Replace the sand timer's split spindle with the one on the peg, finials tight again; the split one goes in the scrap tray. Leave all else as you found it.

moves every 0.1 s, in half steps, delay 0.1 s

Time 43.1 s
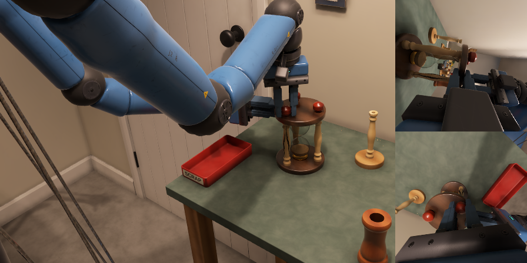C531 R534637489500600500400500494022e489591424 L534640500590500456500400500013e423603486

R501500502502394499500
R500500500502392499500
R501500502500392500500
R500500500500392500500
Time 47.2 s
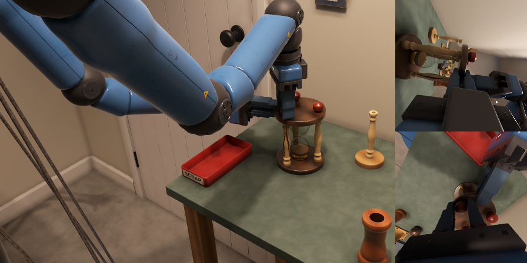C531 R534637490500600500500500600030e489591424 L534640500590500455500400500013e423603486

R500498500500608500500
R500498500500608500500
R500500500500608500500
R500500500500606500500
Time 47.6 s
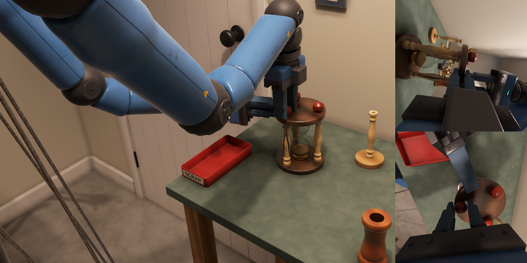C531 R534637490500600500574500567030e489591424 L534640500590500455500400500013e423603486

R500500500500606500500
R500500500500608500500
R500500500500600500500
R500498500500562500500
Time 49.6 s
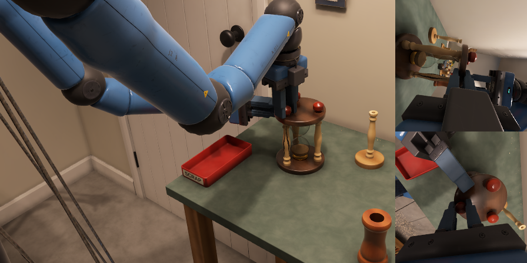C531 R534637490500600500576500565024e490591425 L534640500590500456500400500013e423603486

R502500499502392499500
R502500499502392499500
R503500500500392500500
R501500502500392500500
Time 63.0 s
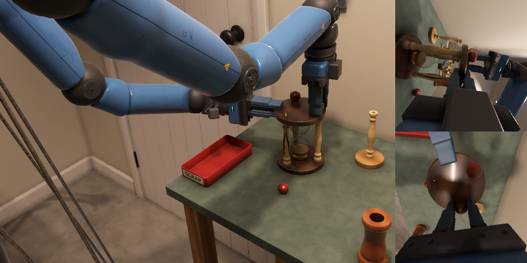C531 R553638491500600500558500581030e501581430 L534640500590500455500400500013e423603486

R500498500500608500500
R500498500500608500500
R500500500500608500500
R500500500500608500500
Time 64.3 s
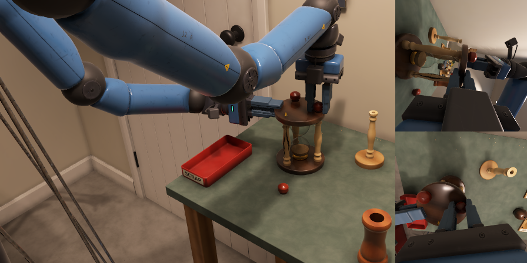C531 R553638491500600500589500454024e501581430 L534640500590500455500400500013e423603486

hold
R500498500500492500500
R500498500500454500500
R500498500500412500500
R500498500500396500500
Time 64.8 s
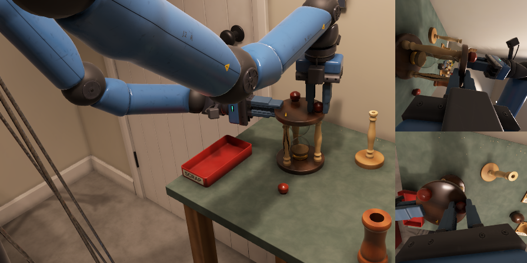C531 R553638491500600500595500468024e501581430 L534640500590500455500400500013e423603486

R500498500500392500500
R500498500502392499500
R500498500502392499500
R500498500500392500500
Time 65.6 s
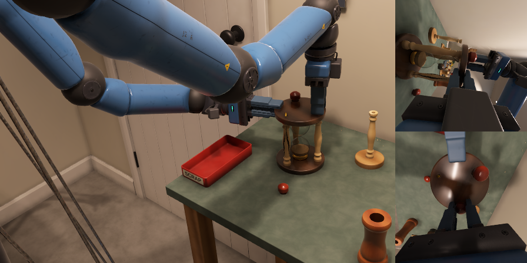C531 R553638491500600500524500597024e502581430 L534640500590500456500400500013e423603486

R500498500500392500500
R500498500502392499500
R500498500502392499500
R500498500500392500500
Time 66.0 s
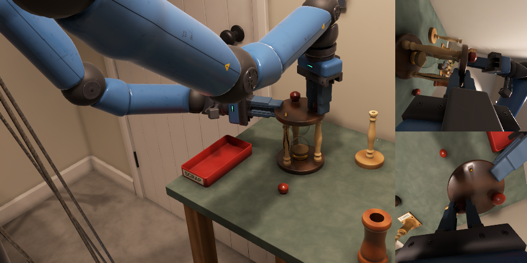C531 R553638491500600500444500583024e501581430 L534640500590500456500400500013e423603486

R500498500500392500500
R500498500500392500500
R500498500500392500500
R500498500500392500500
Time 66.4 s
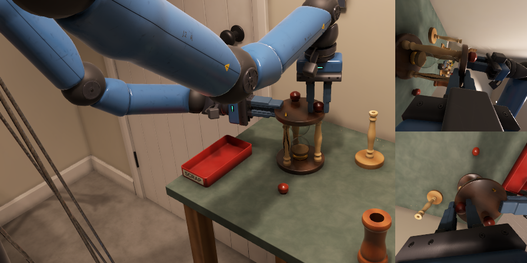C531 R553638491500600500401500515024e501581430 L534640500590500456500400500013e423603486

R500498500500392500500
R500498500500392500500
R500498500500392500500
R500498500500392500500
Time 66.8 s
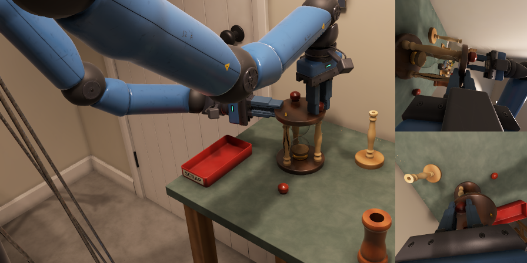C531 R553638491500600500423500437024e502581430 L534640500590500456500400500013e423603486

R500498500502392499500
R500498500502392499500
R500498500500392500500
R500498500500392500500
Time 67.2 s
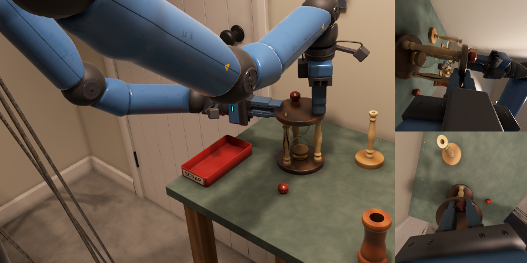C531 R553638491500600500495500400024e501581430 L534640500590500456500400500013e423603486

R499498498500398500500
R499498498500438500500
R500498500500480500500
hold
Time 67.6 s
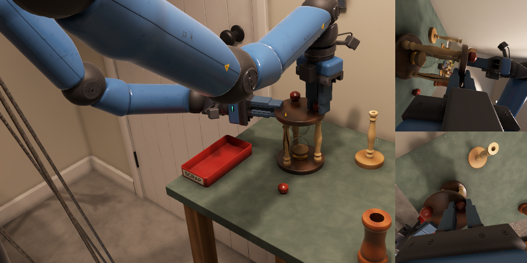C531 R553638491500600500559500419024e501581430 L534640500589500455500400500013e423603486

hold
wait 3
R499496498
hold
hold
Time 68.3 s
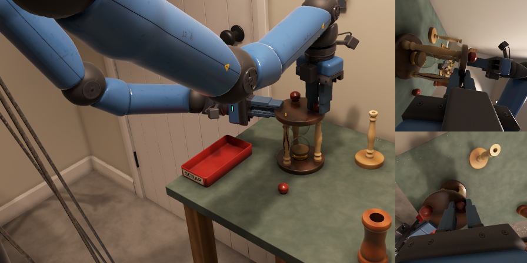C531 R553638491500600500560500420024e501581430 L534640500589500455500400500013e423603486

R500498500501500502510
R500498500501500502507
hold
hold
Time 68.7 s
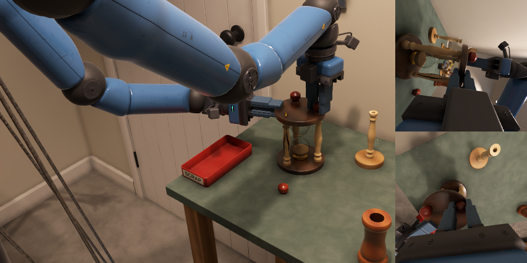C531 R553638491500600500560500420024e501581430 L534640500589500455500400500013e423603486

R497498500500508500500
R499500498500546500500
R500500500500586500500
R500500500500604500500
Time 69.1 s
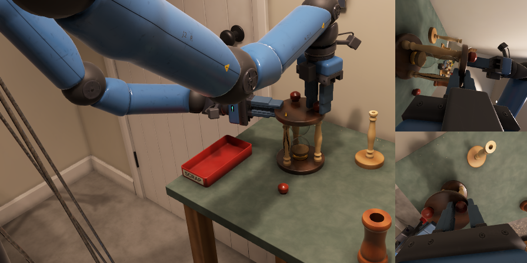C531 R553637491500600500547500411031e501581430 L534640500589500455500400500013e423603486

R498500501500608500500
R499500498498608501500
R499500498498608501500
R500500500500608500500
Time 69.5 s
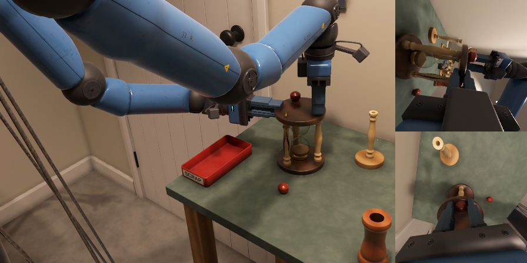C531 R553637491500600500467500405031e501581430 L534640500589500455500400500013e423603486

R500500500500608500500
R500500500500608500500
R500498500500608500500
R498498501500608500500
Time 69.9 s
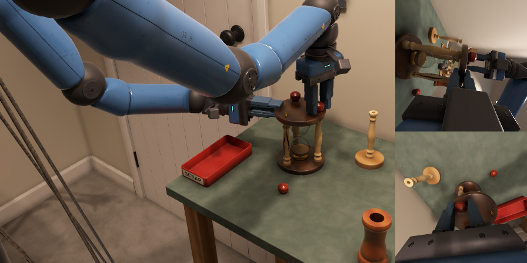C531 R553637491500600500408500461031e501581430 L534640500589500455500400500013e423603486

R500500500500608500500
R500500500500608500500
R500500500500608500500
R500500500501608502500
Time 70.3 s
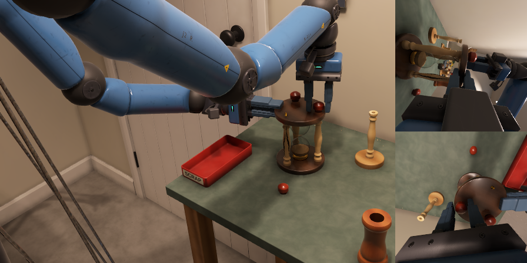C531 R553637491500600500409500541031e501581430 L534640500590500455500400500013e423603486

R500500500501608502500
R499500498500608500500
R500498500498608501500
R498498501498608501500
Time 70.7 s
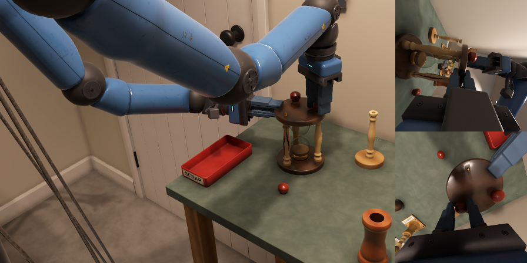C531 R553637491500600500469500595031e501581429 L534640500590500455500400500013e423603486

R500500500500608500500
R500500500500608500500
R500498500500608500500
R500498500500608500500
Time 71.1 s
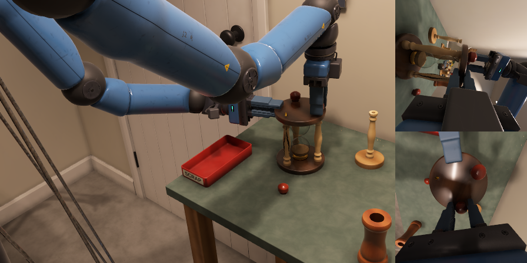C531 R553637491500600500550500587031e501581430 L534640500590500455500400500013e423603486

R500500500500608500500
R500500500500608500500
R500500500500608500500
R500500500500606500500
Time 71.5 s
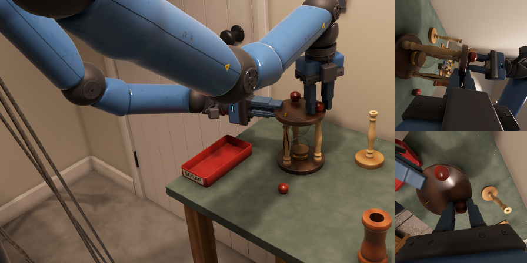C531 R553637491500600500598500521031e501581430 L534640500590500455500400500013e423603486

R500500500500600500500
R498498501500562500500
R498498501500520500500
R500500500
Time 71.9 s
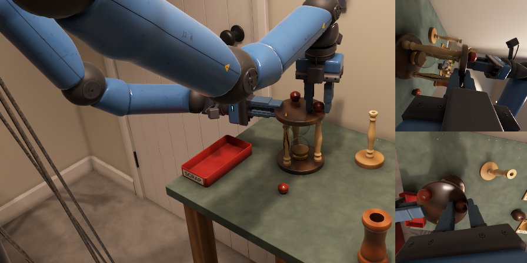C531 R553637491500600501590500455031e501581430 L534640500590500455500400500013e423603486

R499500498500500500469
hold
R500500500
hold
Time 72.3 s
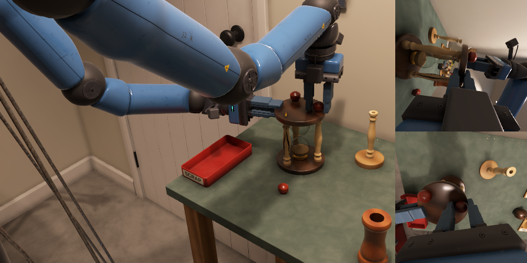C531 R553637491500600501589500454025e501581429 L534640500590500455500400500013e423603486

R500500500500492500500
R500500500500454500500
R500500500500412500500
R498500501500396500500
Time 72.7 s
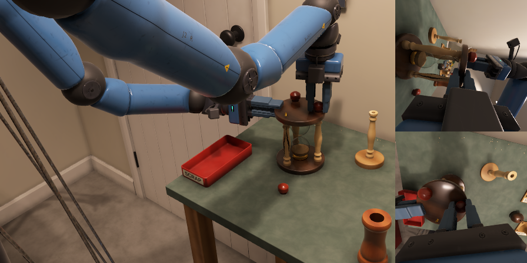C531 R553637491500600500595500468023e501581430 L534640500590500456500400500013e423603486

R498500501500394500500
R498500501500392500500
R498500501500390500500
R500500500500392500500
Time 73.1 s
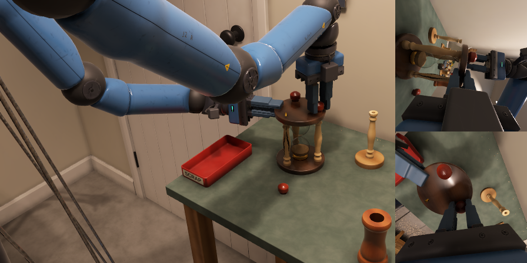C531 R553637491500600500588500547023e501581430 L534640500590500455500400500013e423603486

R499500498500392500500
R499500498500392500500
R500500500500392500500
R500500500500392500500
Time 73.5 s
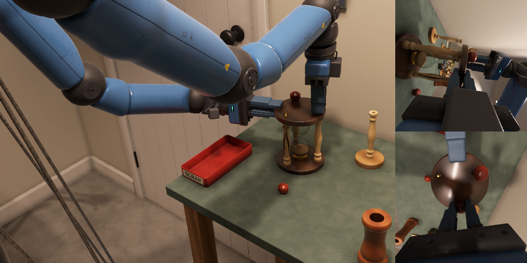C531 R553637491500600500524500597022e501581430 L534640500589500455500400500013e423603486

R498500501502392499500
R498500501502392499500
R498500501500392500500
R500500500500392500500
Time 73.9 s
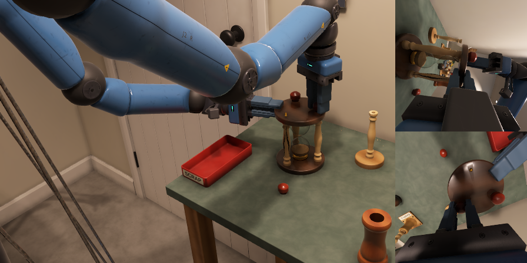C531 R553637491500600500444500583022e501581430 L534640500589500455500400500013e423603486

R499500498500392500500
R499500498500392500500
R500500500500392500500
R500500500500392500500
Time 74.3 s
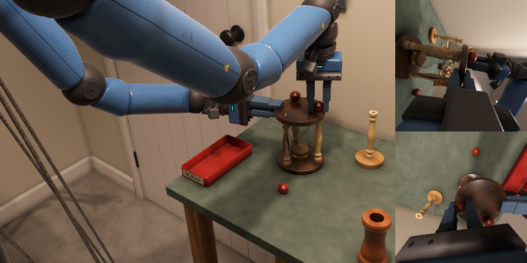C531 R553637491500600500401500515022e501581430 L534640500589500455500400500013e423603486

R500500500500392500500
R500500500500392500500
R500500500500392500500
R500500500500392500500
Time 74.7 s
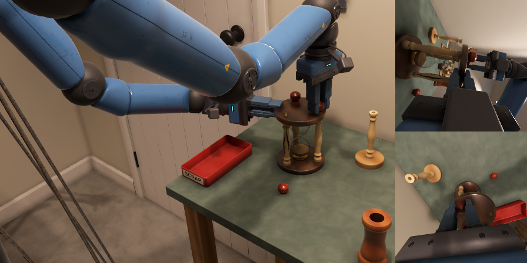C531 R553637491500600500423500437022e501581430 L534640500589500455500400500013e423603486

R500500500500392500500
R500500500500392500500
R500500500500392500500
R500500500500392500500
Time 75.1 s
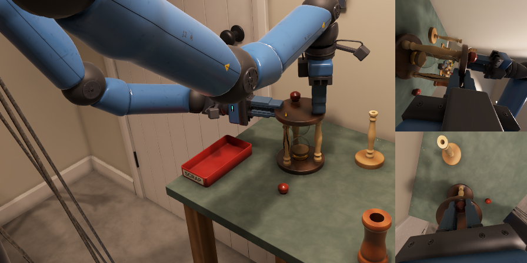C531 R553637491500600500495500400022e501581430 L534640500589500455500400500013e423603486

R500500500500398500500
R500500500500438500500
R500500500500480500500
hold
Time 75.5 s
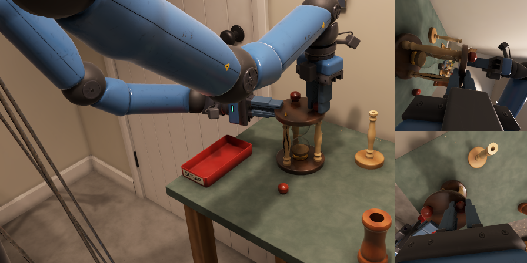C531 R553637491500600500559500419022e501581430 L534640500589500455500400500013e423603486

hold
hold
hold
R500502500
hold
hold
R500502500500500500510
R500502500500500500508
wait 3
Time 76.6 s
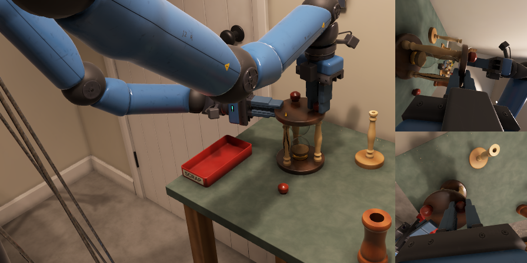C531 R553637491500600500560500420028e502581430 L534640500590500455500400500013e423603486

hold
R498500501500524500500
R498500501500568500500
R500498500500598500500
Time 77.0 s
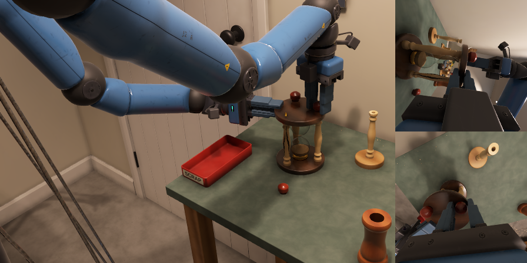C531 R553637491500600500554500416030e501581430 L534640500590500455500400500013e423603486

R500498500500608500500
R499500498500608500500
R499500498500608500500
R500500500500608500500
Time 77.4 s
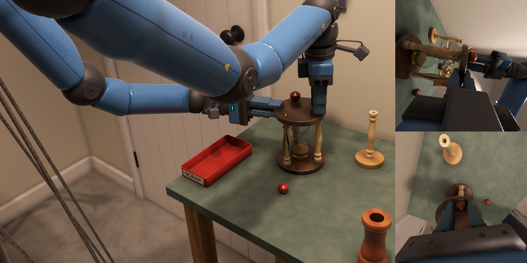C531 R553637491500600500478500403030e501581430 L534640500590500455500400500013e423603486

R500500500500608500500
R500500500500608500500
R500500500500608500500
R500500500498608501500
